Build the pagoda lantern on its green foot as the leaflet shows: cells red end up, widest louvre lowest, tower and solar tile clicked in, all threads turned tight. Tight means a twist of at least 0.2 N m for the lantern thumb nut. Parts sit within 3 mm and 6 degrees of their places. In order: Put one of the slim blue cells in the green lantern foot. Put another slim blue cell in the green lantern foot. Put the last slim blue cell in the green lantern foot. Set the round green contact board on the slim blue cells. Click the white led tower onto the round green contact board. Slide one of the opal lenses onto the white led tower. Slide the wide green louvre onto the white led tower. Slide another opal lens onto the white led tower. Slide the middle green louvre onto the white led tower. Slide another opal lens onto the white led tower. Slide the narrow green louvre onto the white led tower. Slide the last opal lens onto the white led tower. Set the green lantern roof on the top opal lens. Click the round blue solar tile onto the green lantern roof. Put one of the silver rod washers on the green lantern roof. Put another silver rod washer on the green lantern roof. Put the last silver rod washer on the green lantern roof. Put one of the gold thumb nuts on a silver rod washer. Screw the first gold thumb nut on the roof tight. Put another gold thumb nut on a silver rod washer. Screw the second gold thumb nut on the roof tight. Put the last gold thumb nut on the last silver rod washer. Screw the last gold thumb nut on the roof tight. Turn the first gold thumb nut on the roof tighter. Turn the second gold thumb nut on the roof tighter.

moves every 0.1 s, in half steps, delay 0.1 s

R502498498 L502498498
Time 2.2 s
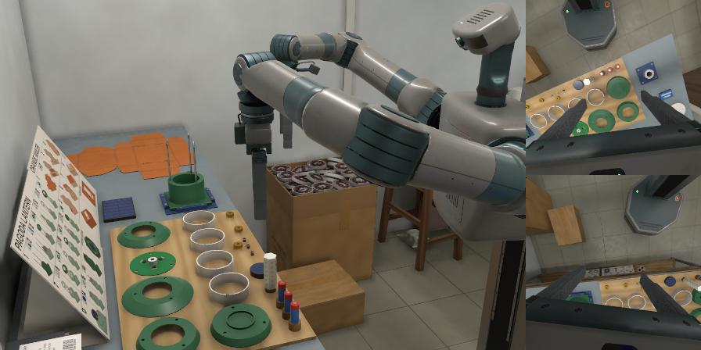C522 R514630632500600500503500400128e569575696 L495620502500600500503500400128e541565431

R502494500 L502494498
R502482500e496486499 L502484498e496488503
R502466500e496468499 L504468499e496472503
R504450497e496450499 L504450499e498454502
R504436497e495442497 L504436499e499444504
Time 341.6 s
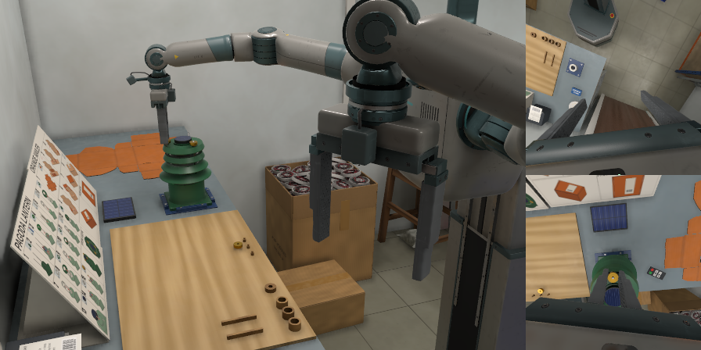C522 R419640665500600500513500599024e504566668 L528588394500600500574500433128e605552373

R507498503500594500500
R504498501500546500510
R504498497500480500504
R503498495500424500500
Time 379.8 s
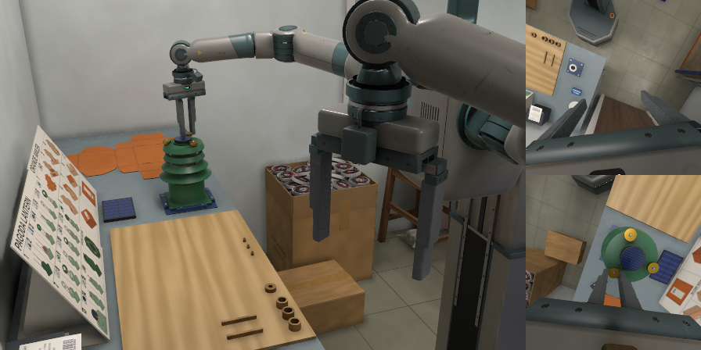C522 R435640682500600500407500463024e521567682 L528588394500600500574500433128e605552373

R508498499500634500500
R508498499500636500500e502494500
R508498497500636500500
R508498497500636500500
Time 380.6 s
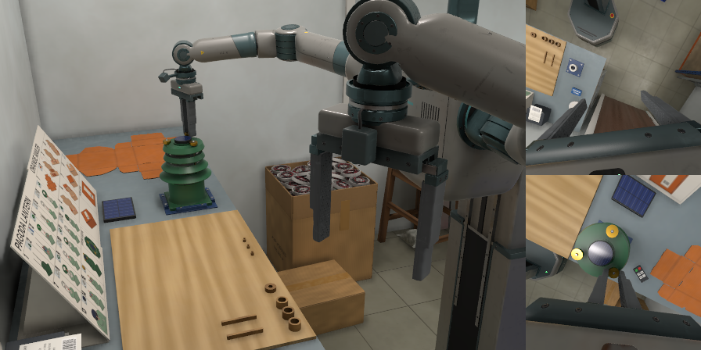C522 R437640682500600500447500585024e522566683 L528588394500600500574500433128e605552373

hold
hold
hold
hold
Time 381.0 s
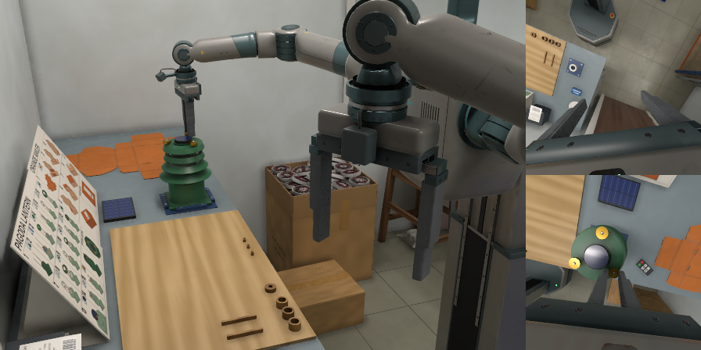C522 R437640682500600500461500592024e522567683 L528588394500600500574500433128e605552373

R500496500500458500510
R498496502500416500504
R498498502500382500500e491498493
R499498504500370500500
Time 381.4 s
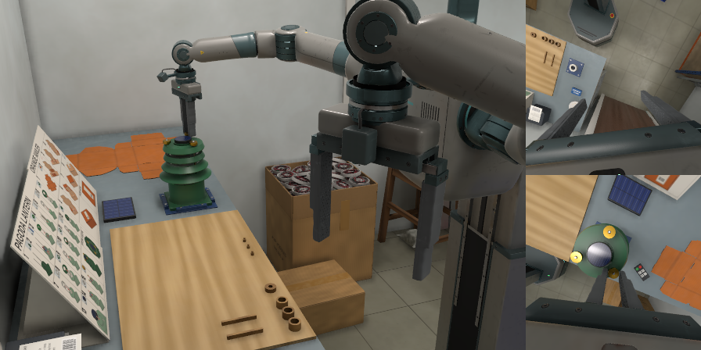C522 R436640682500600500439500579028e522567683 L528588394500600500574500433128e605552373

R498498502500366500500
R498498502500364500500
R498498500500364500500e487496492
R498498500500364500500
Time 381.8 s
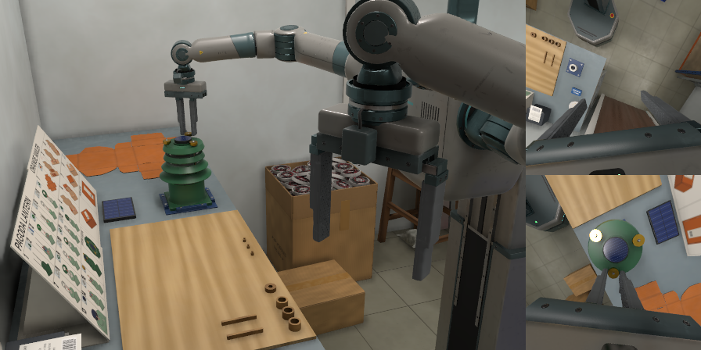C522 R436640682500600500400500508028e521567682 L528588394500600500574500433128e605552373

R498498498500364500500
R497498496500370500500
R500498498500406500500
R500498498500452500472
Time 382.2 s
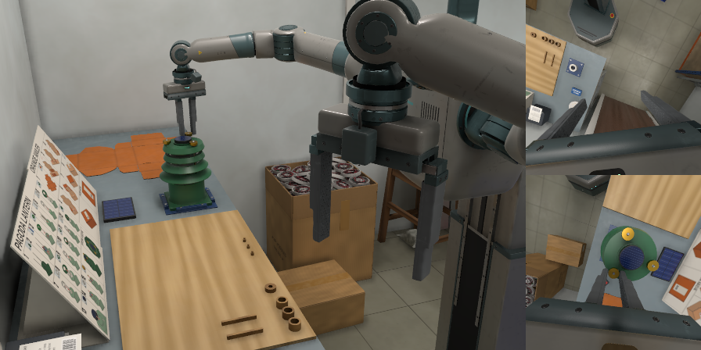C522 R435640682500600500415500447028e521567682 L528588394500600500574500433128e605552373

R502498500500520500500
R504496501500576500500
R506496501500614500500e500492498
R508496501500630500500
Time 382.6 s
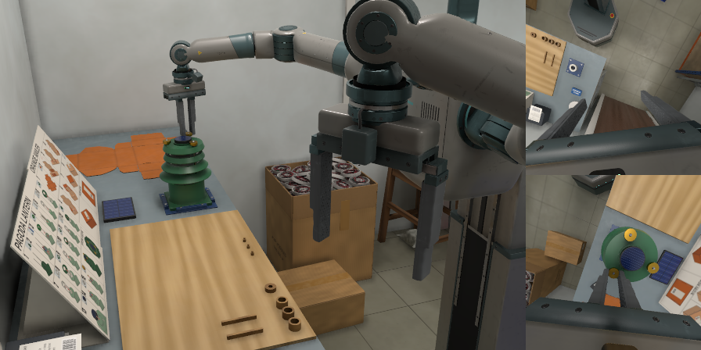C522 R435640682500600500410500455023e520567682 L528588394500600500574500433128e605552373

R508496501500634500500
R508496499500636500500
R508496497500636500500
R508496497500636500500
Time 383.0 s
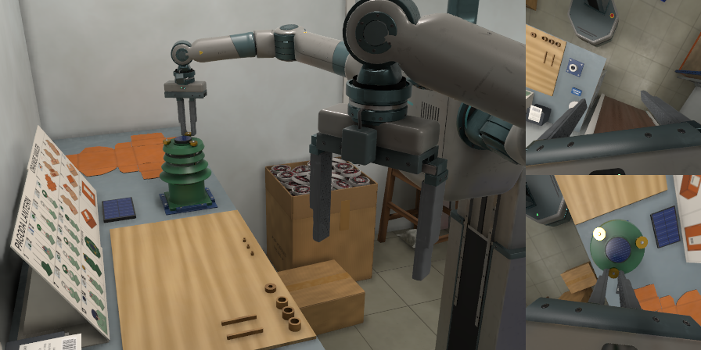C522 R436640682500600500404500527023e521566682 L528588394500600500574500433128e605552373

R507496495500636500500
R505496495500630500500e500492498
R505496495500596500500
R504496497500548500510
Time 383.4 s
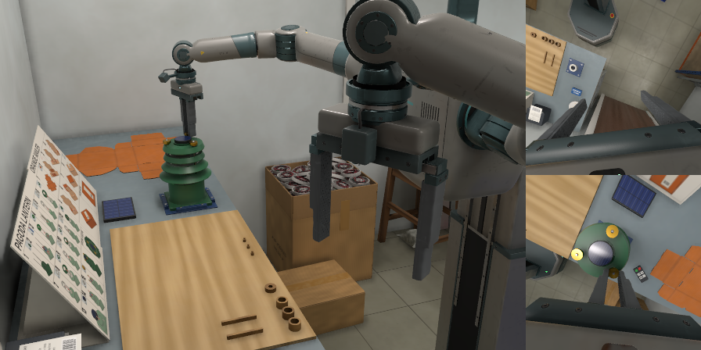C522 R437640682500600500447500585023e522567683 L528588394500600500574500433128e605552373

R502496500500480500506
R500498502500424500500
R499498504500386500500
R499498504500370500500
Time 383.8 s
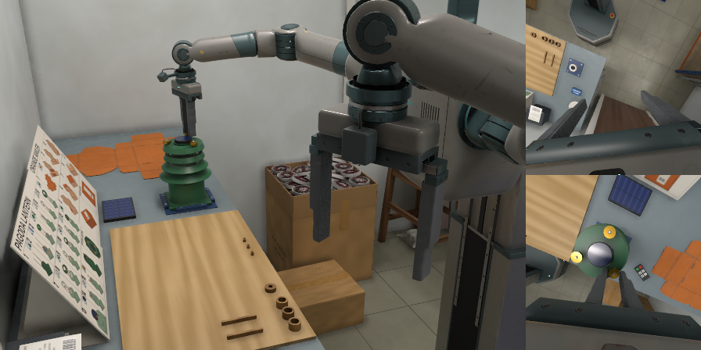C522 R436640682500600500432500573029e522566683 L528588394500600500574500433128e605552373

R498498502500366500500
R498498502500364500500
R498498500500364500500e493498493
R498498500500364500500
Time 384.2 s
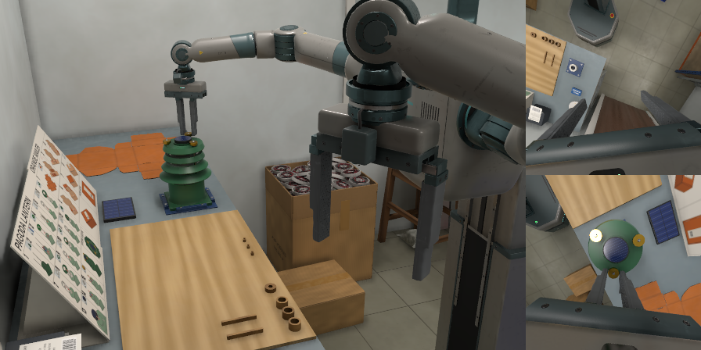C522 R436640682500600500400500508029e521567682 L528588394500600500574500433128e605552373

R496498499500364500500
R497496496500370500500
R498498498500406500500
R502498498500452500472
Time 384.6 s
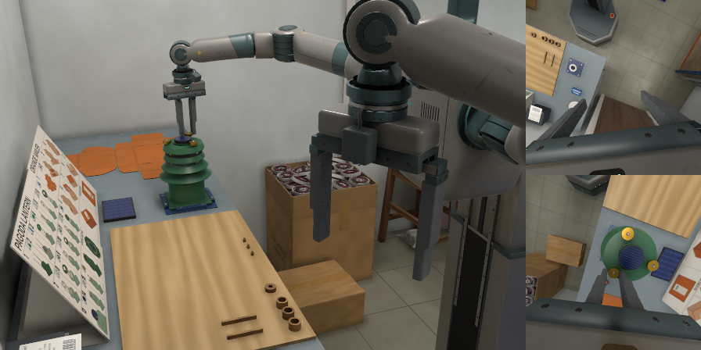C522 R435640682500600500419500442029e520567682 L528588394500600500574500433128e605552373

R504498499500520500500
R506496501500576500500e500492498
R508496501500614500500
R508496501500630500500
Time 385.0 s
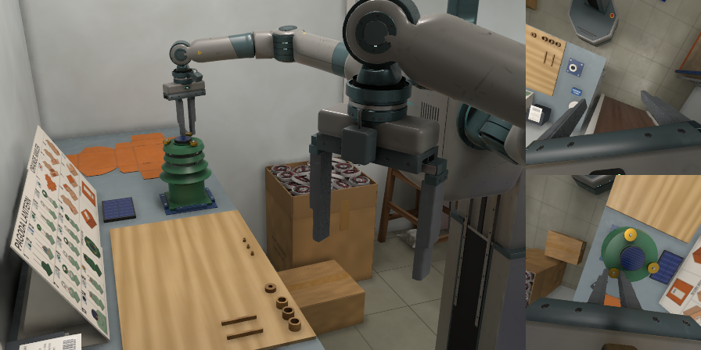C522 R435640682500600500407500463024e521566682 L528588394500600500574500433128e605552373

R508496499500634500500
R508496499500636500500
R508496497502636500500
R508496497502636500500e498494498
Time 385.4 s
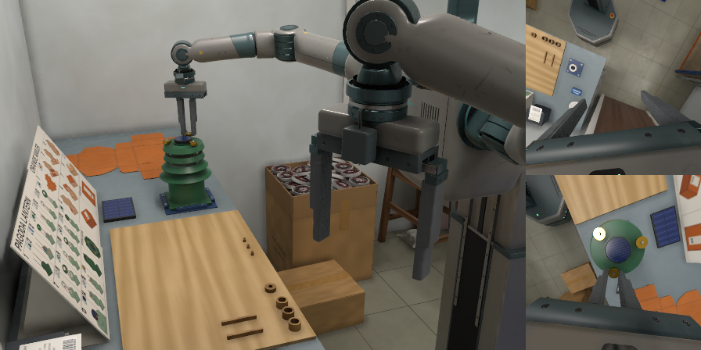C522 R436640682500600500404500527024e521567682 L528588394500600500574500433128e605552373

R507496495500636500500e496494499
R505496495500630500500e500494498
R503496495500594500500
R504496497500554500500
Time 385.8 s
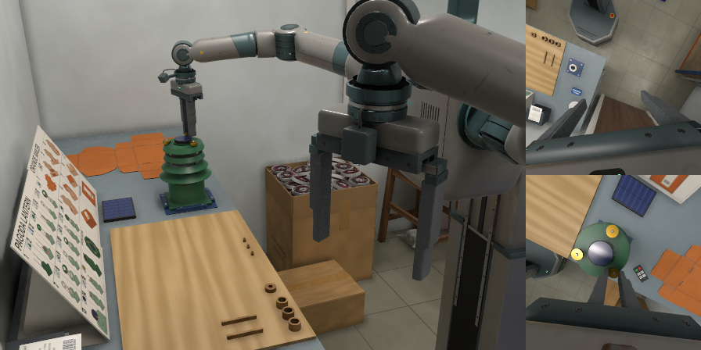C522 R437640682500600500447500585024e522566683 L528588394500600500574500433128e605552373

hold
hold
hold
hold
R500496500500458502510
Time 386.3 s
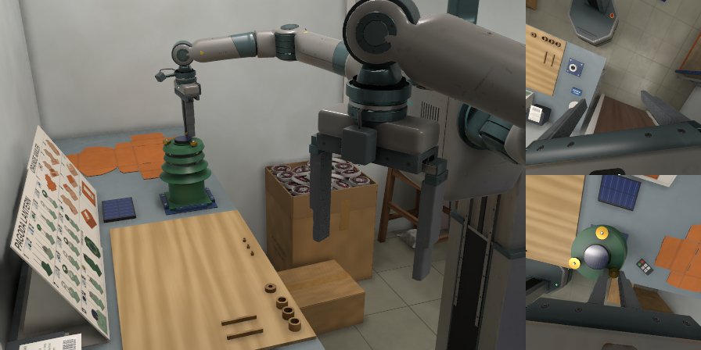C522 R437640682501600500461500592024e522566683 L528588394500600500574500433128e605552373

R498496502500416502505
R498496502500382500500
R499498504500370500500
R498498502500366500500e491494493
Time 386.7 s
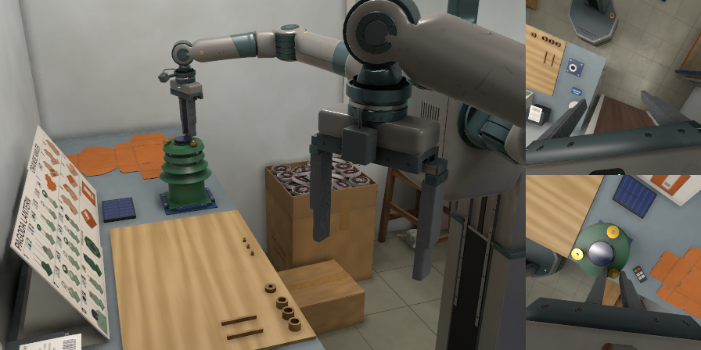C522 R436640682500600500426500567029e522567682 L528588394500600500574500433128e605552373

R498498502500364500500
R498498500500364500500
R498498498500364500500
R498498498500364500500
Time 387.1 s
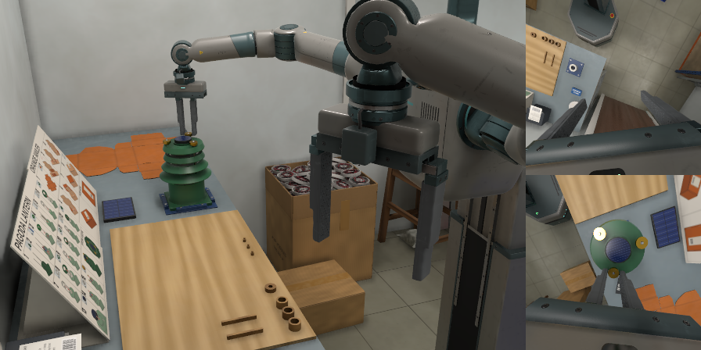C522 R436640682500600500400500498029e521566682 L528588394500600500574500433128e605552373

R498498498500370500500
R498498498500406500500
R500498498500454500472
R504498499500520500500
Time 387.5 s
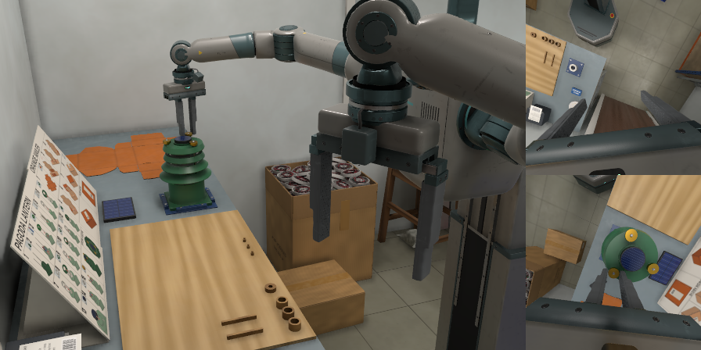C522 R435640682500600500421500438027e521567682 L528588394500600500574500433128e605552373

R506496501500576500500e493494497
R506496501500614500500
R508496501500630500500
R508496499500634500500
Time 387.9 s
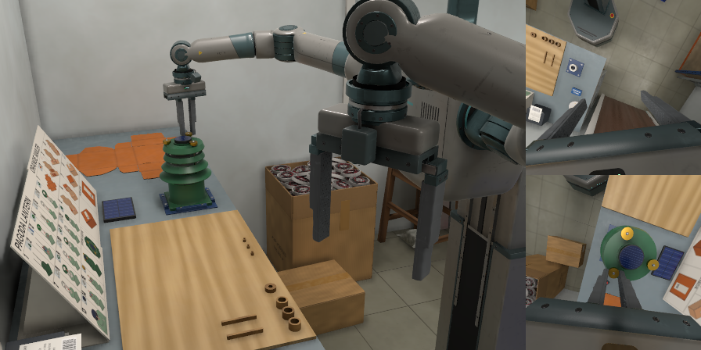C522 R435640682500600500404500472024e521567682 L528588394500600500574500433128e605552373

R508496499500636500500
R508496497500636500500e498494498
R508496497500636500500
R507496495500636500500
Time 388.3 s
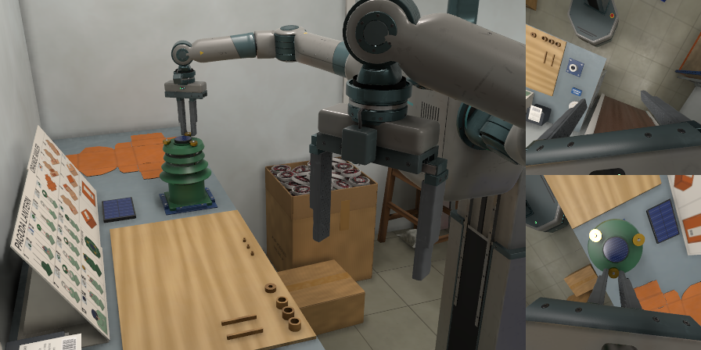C522 R436640682500600500411500545024e522566683 L528588394500600500574500433128e605552373

R505496495500630500500
R505496495500594500500
R504496497500548500510
R502496500500480500504
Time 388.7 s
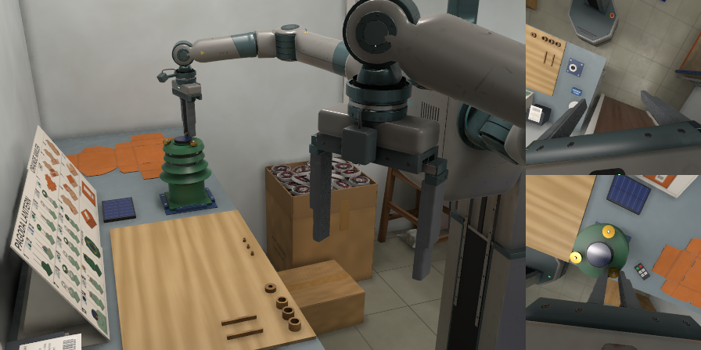C522 R437640682500600500456500590024e522566683 L528588394500600500574500433128e605552373

R500496502500424500500
R499498504500386500500e491496493
R499498504500370500500
R498498502500366500500
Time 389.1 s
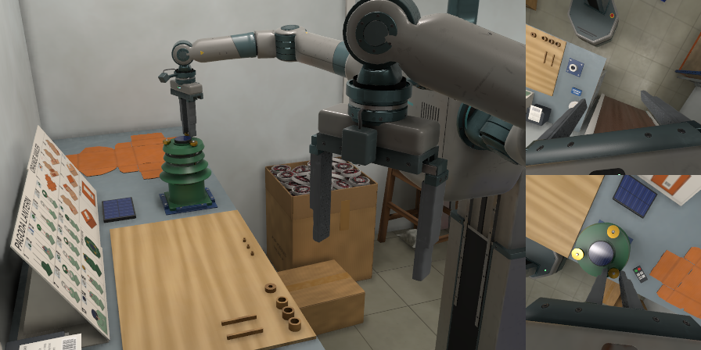C522 R436640682500600500426500567028e522566682 L528588394500600500574500433128e605552373

R498498500500364500500
R498498500500364500500
R496498501500364500500
R496498499500364500500e489496492
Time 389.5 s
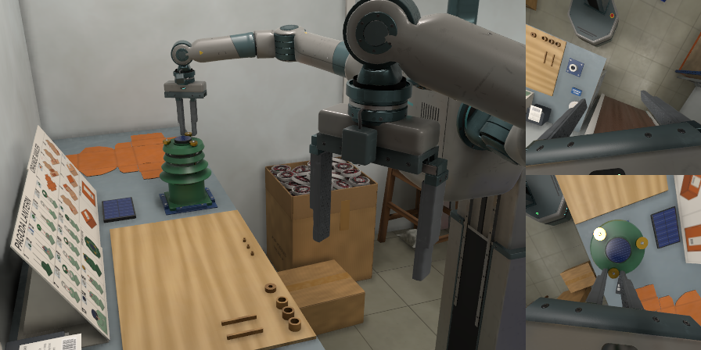C522 R436640682500600500400500508028e521567682 L528588394500600500574500433128e605552373

R498498498500370500500
R500496498500406500500
R502496498500454500472
R504496499500520500500
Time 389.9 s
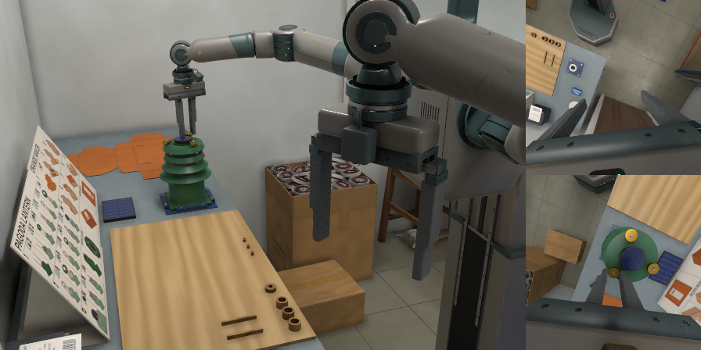C522 R435640682500600500421500438028e520566682 L528588394500600500574500433128e605552373

R504498501500576500500
R506498501500614500500
R508498501500630500500
R508498501500634500500e502494500
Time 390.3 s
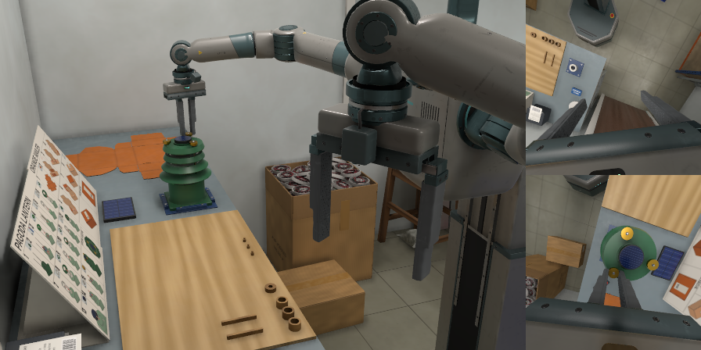C522 R435640682500600500404500472023e521567682 L528588394500600500574500433128e605552373

R508498499500636500500
R508498497500636500500
R508498497500636500500
R507498495500636500500
